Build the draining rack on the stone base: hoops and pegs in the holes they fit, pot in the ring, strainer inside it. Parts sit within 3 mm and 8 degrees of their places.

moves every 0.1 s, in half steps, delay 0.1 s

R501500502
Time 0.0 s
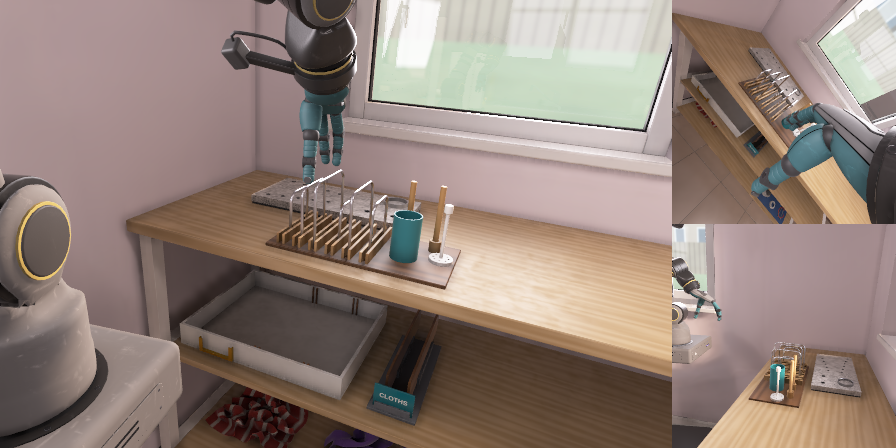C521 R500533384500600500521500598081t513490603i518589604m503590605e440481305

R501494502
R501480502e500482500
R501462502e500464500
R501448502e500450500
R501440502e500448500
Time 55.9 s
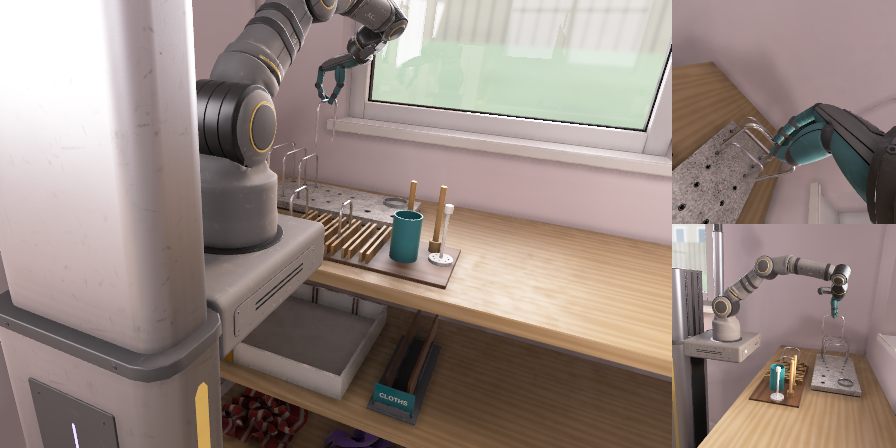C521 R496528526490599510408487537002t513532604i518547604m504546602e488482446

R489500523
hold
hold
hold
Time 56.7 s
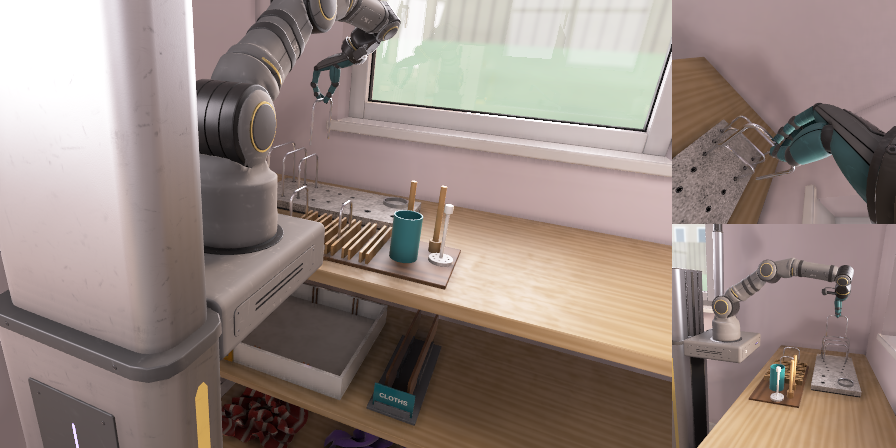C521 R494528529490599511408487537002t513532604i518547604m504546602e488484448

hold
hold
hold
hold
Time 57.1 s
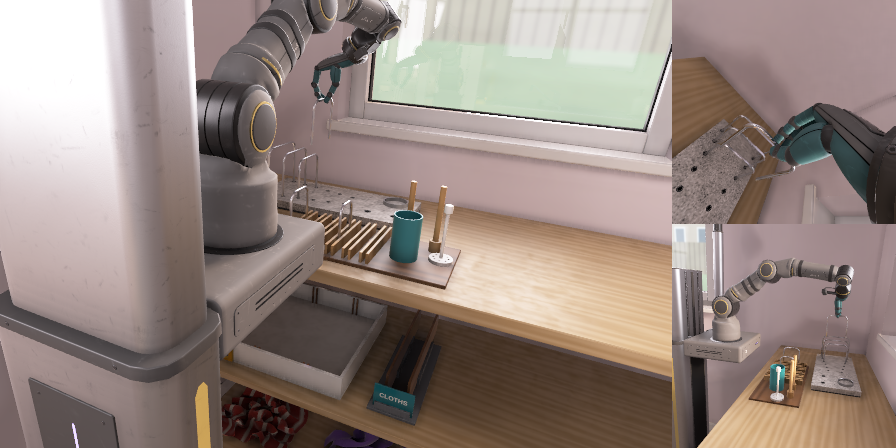C521 R495528529490599511408487537002t513532604i518547604m504546602e488484448

R503514503500498500500
R506532506499494501500
R510562507496492501500
R513586510494490503500
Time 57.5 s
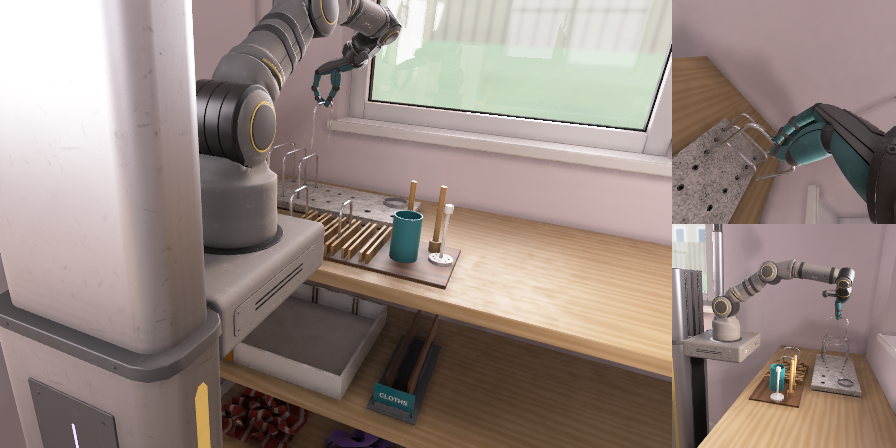C521 R495533530490599510407487535002t513532604i518547604m504546602e489487450

R511604508496492501500
R510610507
R504604504499498501500
R503590503e502536518
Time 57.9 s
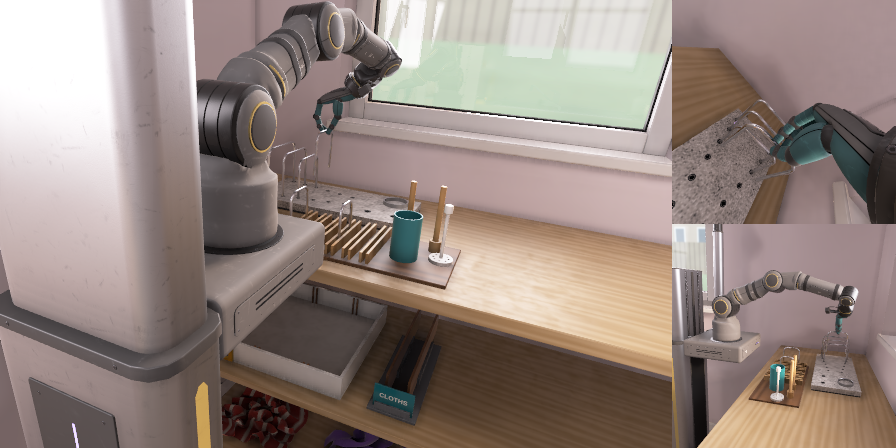C521 R497552531488599507406487532002t513532604i518547604m504546602e492496454

R501566501500500500500
R500544500
R500522500
hold
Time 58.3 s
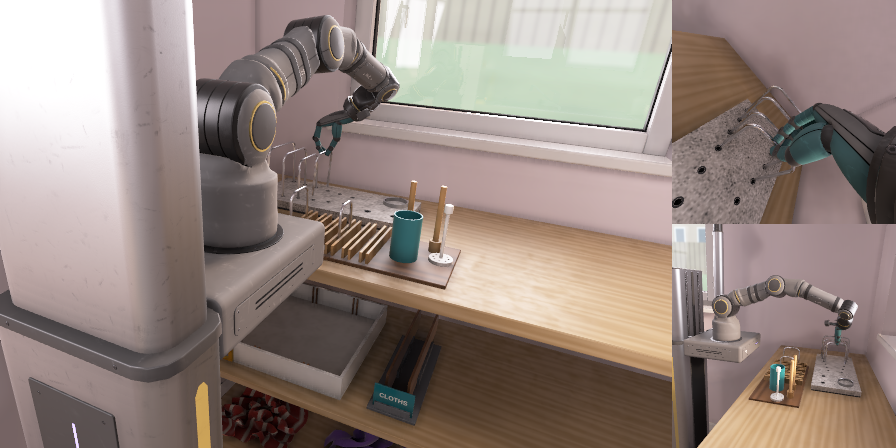C521 R497561531488599507406487532002t513532604i518547604m504546602e492499456

R500502500
hold
hold
R501500499
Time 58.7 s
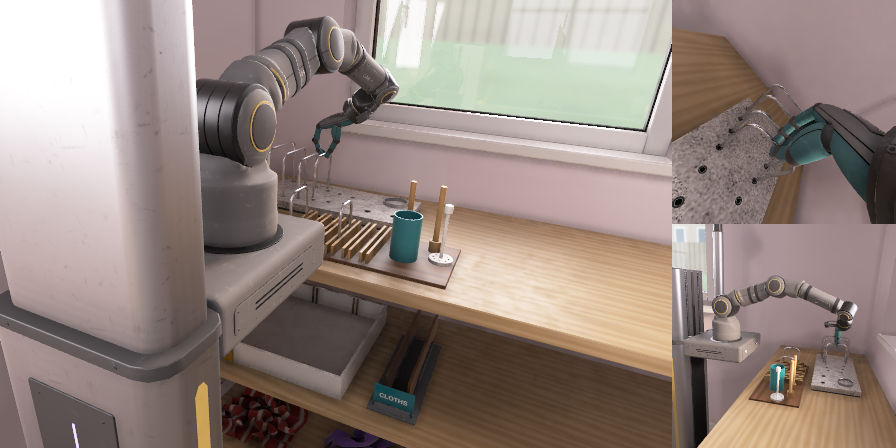C521 R497562531488599507406487532002t513532604i518547604m504546602e492500456

R503502497
R503506497
R503510497
R501508499
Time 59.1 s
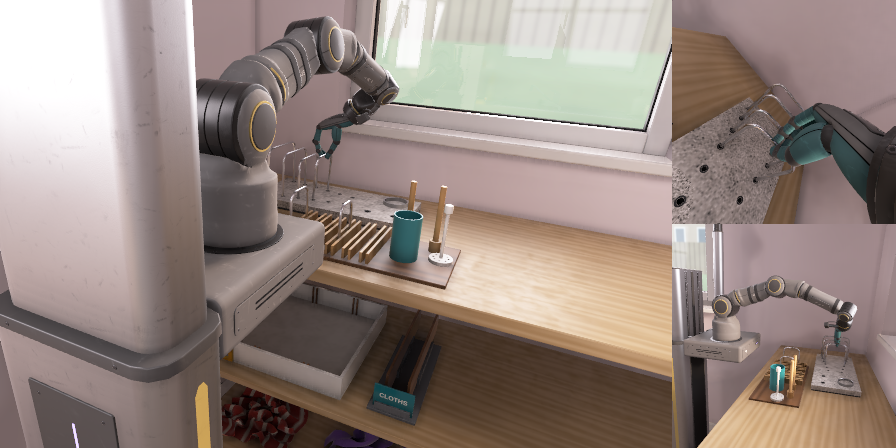C521 R497563531488599507406487532002t513532604i518547604m504546602e492500456

hold
hold
hold
R497504503500496500500
R494510503500494500500
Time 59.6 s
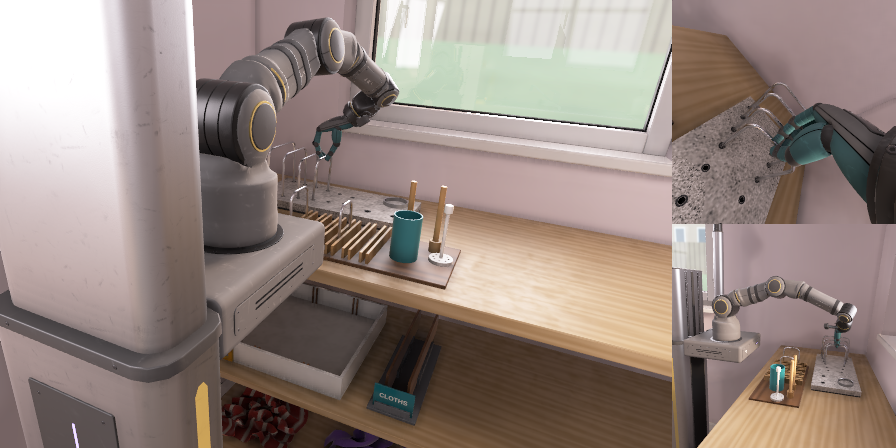C521 R497564531488599507406487532002t513532604i518547604m504546602e492500456

R493516504500494500500
R494518503500494500500
R496514501500494500500
R500510500500494500500
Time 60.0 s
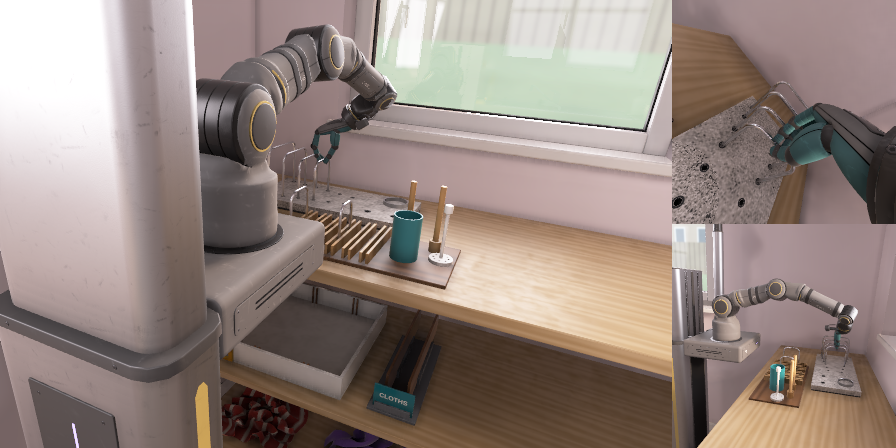C521 R496566532488599506405487528002t514532604i518547604m504546602e492504458

R501506499
hold
hold
hold
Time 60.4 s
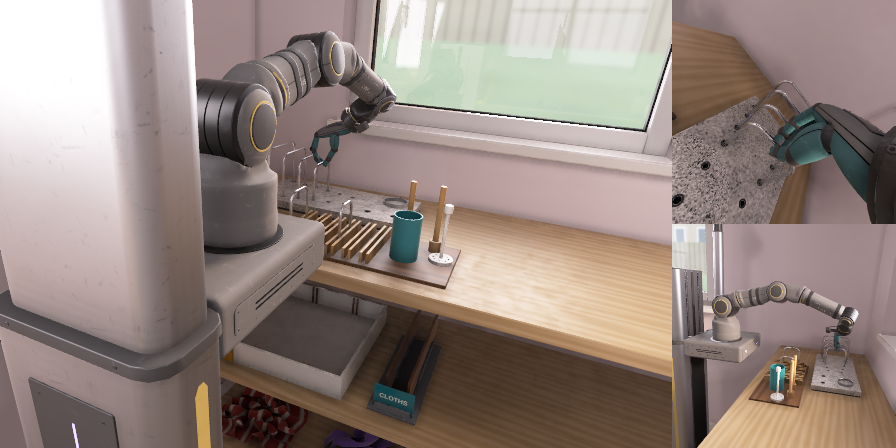C521 R496568532488599506404487526002t514532604i518547604m504546602e493505458

Rt500498500i500502500m500502500
Rt500499499
hold
Rt500499499i499502500m500502500
Rt500496500i500502500m500502500
Rt499497501m500502500
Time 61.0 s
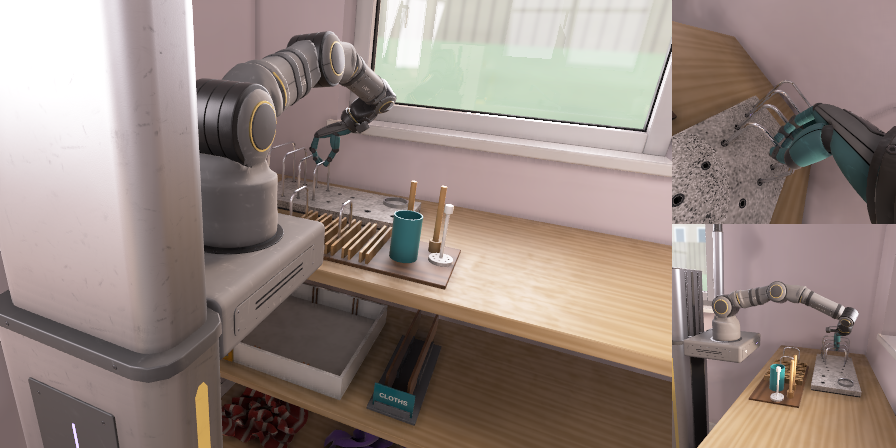C521 R496568532488599506404487526007t514530603i518550604m504549602e493505458

Ri500502500m500504502
Rt499499501i500502501m500502502
Rt499499500i500501501m500501501
Rm500500501
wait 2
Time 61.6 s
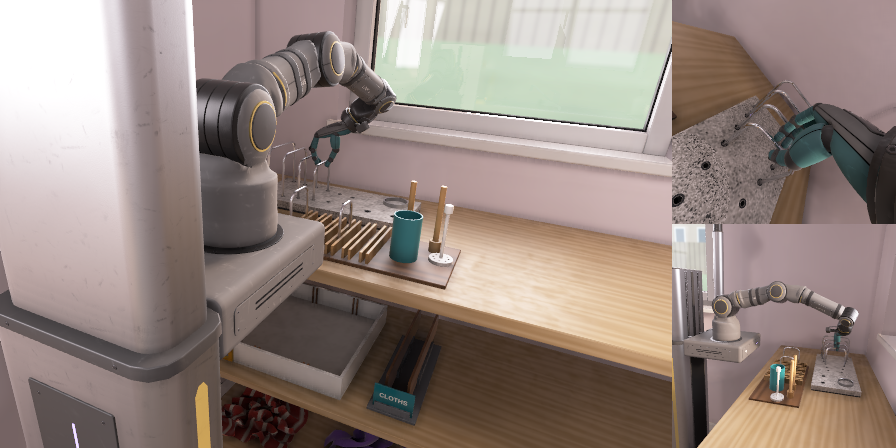C521 R496568532488599506404487526013t512527604i518552605m504552604e493505458

R500486500m500500501
R500468500
R500440500
R501420493
R502420466500502500500
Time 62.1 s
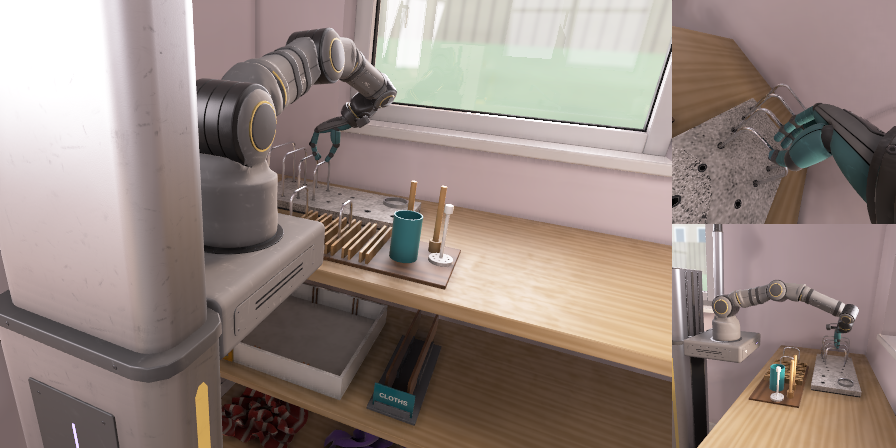C521 R496561532488599506404487526013t512527604i518552605m504552605e492501457

R503434433500506500500
R501458404501508499500
R501476387501508499500
R503490380501508499500
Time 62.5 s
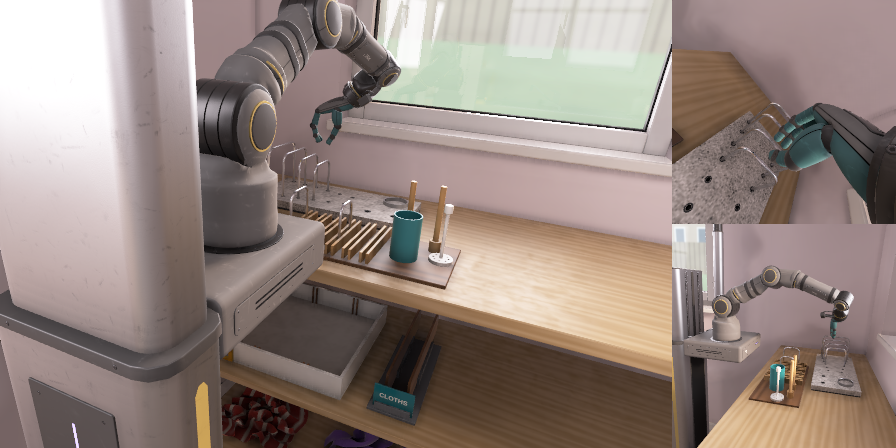C521 R496551520489599508405487529013t512527604i518552605m504552605e489482446

R501494381500508500500e473424424
R503498394500508500500e474442432
R502498409500508500500
R502498435
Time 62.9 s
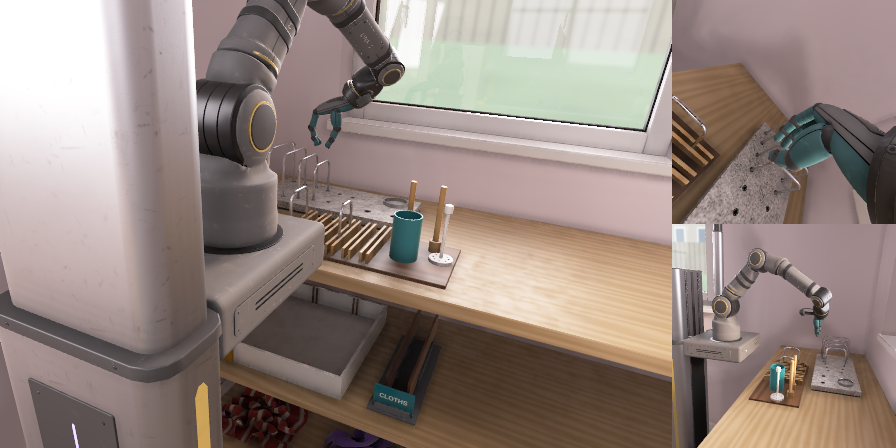C521 R496550501490599510407487534013t512527604i518552605m504552605e484470433

R501498456
R501500476
R501500490
hold
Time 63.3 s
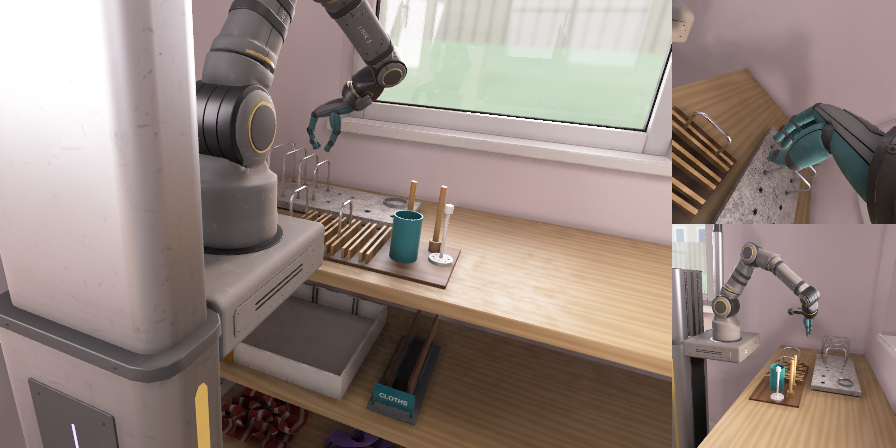C521 R496549493490599510408487536013t512527604i518552605m504552605e483468429

hold
B499500500
B491502500
B476506499
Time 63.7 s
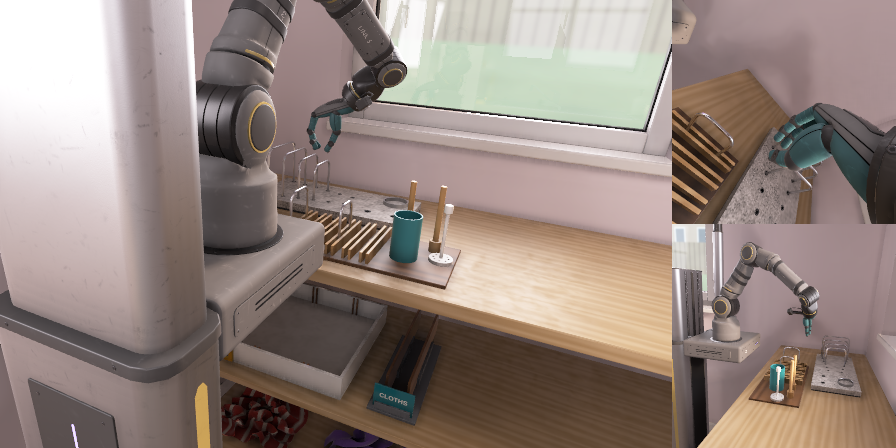C521 R496550492490599509407487536013t512527604i518552605m504552605e483468428

B464510498
B461510498
B469508498
B483504499
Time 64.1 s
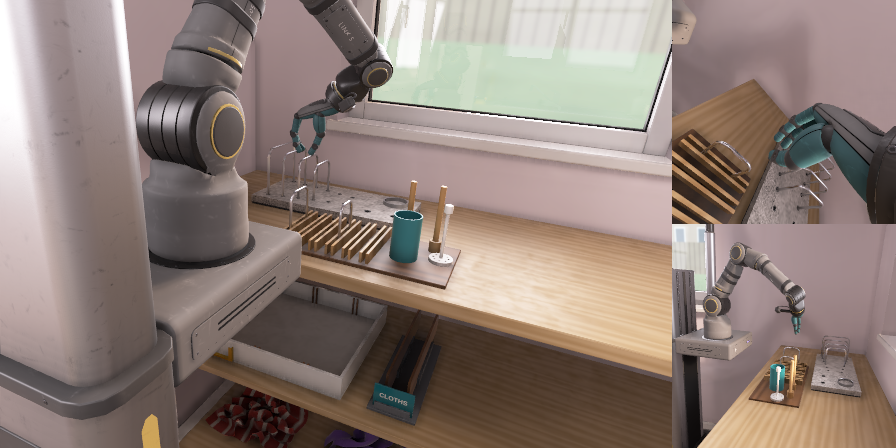C521 R486549479490599510408487536013t512527604i518552605m504552605e474468416

hold
hold
hold
hold
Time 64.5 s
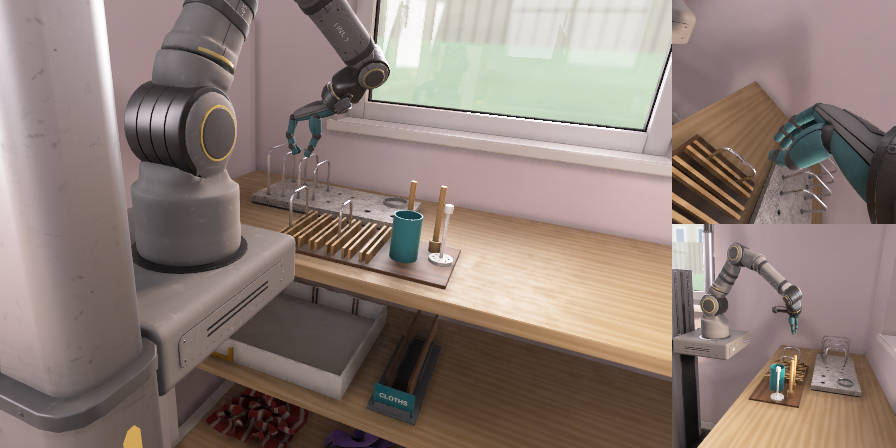C521 R486549479490599509408487536013t512527604i518552605m504552605e473468415

hold
hold
R501512501t501499500i502501500m502501500
R500528500
R501554499
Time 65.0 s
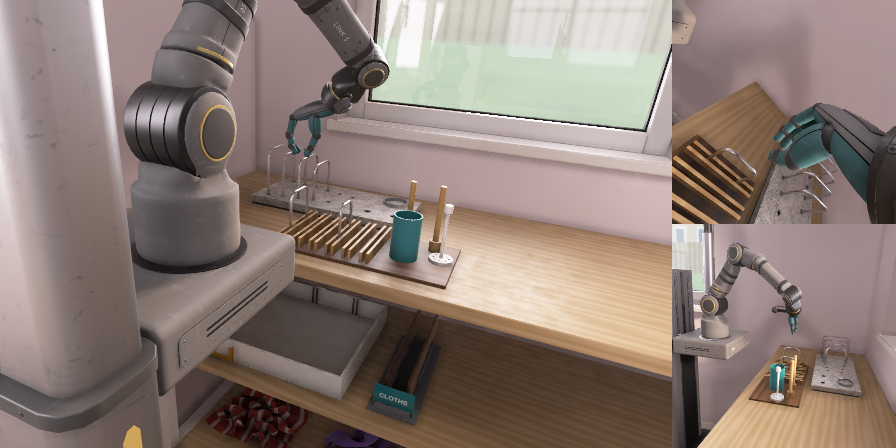C521 R486550478490599509408487536013t512526604i519552605m504552605e474468416

R503572500500502500500t500499500
R503580500
R500576500
R500558500
